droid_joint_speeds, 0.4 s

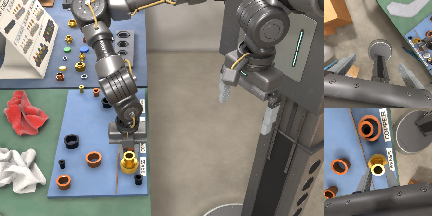R joints 80 28 -116 107 -66 -16 -69, 428 -218 74, -3 -5 -100, -83 55 0, 33. L joints 133 24 -96 131 -70 36 -158, 363 137 465, 0 0 -100, 0 -100 0, 110. Torso joints 904. Camera 895 547 1020, -47 -60 -65, -80 60 2

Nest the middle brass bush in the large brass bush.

[-0.06, 0.06, 0.00, -0.01, 0.11, -0.08, -0.10, 0.79, 0.00, 0.01, 0.00, 0.00, 0.00, 0.00, -0.01, 0.00, 0.000]
